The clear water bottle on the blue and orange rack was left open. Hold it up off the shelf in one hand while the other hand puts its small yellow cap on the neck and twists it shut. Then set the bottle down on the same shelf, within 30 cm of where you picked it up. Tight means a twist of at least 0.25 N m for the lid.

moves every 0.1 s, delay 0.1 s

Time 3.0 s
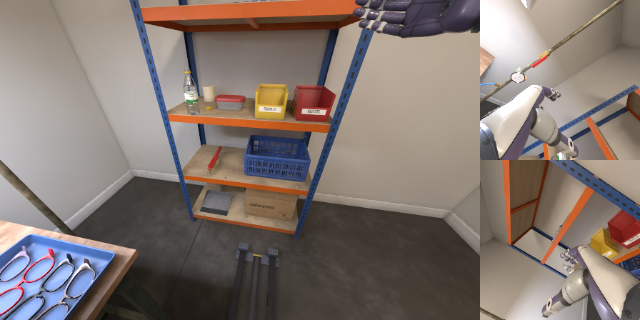C534 R561475343403483518519497598096t515488623i521606624m504606625r487607622l472604602e621560279 L416469325518491598598502482096t515512623i524395624m506394625r490460566l478461560e370523253 E511534

L496532545490507513500e495517506
L497540550488508515500e494520508
L499548553488510516500e494522508
L502557555487512518500e494524509
L505564553487514519500e495525510
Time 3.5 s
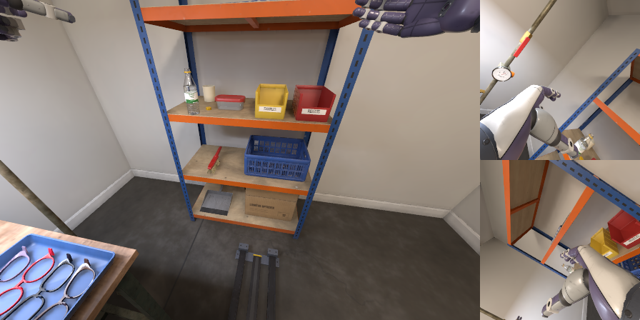C534 R561475343403483518519497598096t515488623i521606624m504606625r487607622l472604602e621560279 L415486347529514595593519469096t515512623i524395624m506394625r490460566l478461560e368531255 E511534

L509572550487515519500e495528511
L513578545489517519500e497529511
L517581539490518518500e497529510
L521580531491519517500e498528510
L524578524492520516500e499526510
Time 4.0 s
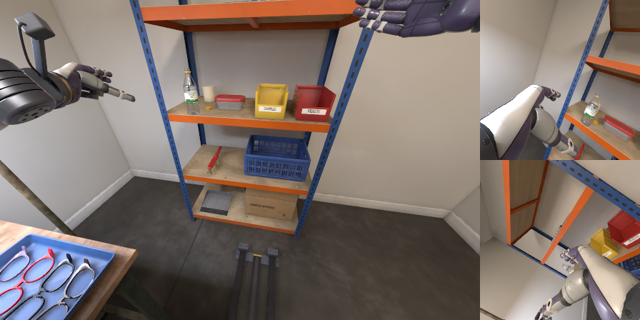C534 R561475343403483518519497598096t515488623i521606624m504606625r487607622l472604602e621560279 L421522369543543579572537441096t515512623i524395624m506394625r490460566l478461560e366544260 E511534

L527576517494520515500e500524509
L527570511496519513500e501521508
L526562505497517510500e501519506
L523552501498515508500e501516506
Re501500499 L520542499498512506500e501512505
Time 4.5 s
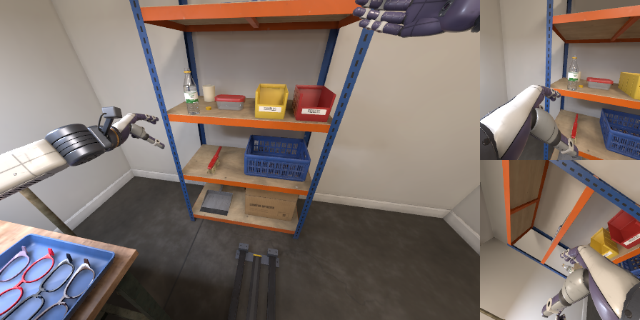C534 R561475343403483518519497598096t515488623i521606624m504606625r487607622l472604602e621560279 L433558376553561559539544419096t515512623i524395624m506394625r490460566l478461560e366555264 E511534

L515531498499509505500
L510519498499506503500
L505510498
hold
hold
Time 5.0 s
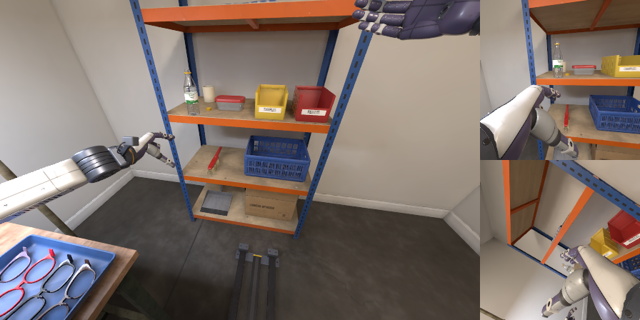C534 R561476343403483518519497598096t515488623i521606624m504606625r487607622l472604602e621561279 L440573375556566550524545414096t515512623i524395624m506394625r490460566l478461560e367561266 E511534

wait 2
R499500500500500501500
R498500500499499502500
R496500500497497504500
R494499500495496507500e500502500
R492500500493494510500e501502499
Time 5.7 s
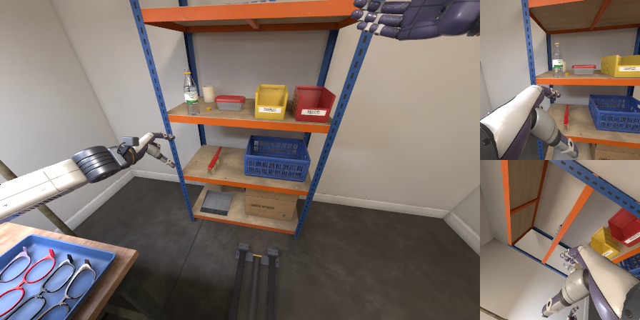C534 R561476343403481517518498598096t515488623i521606624m504606625r487607622l472604602e621561279 L440573375556566550524544414096t515512623i524395624m506394625r490460566l478461560e367560266 E511534

R490500500492493512500e501502499
R489500500490492514500e500501500
R487500500488490516500e499503501
R487500501486489518500e499504500 Le499496501
R486501502484487520500e499503501
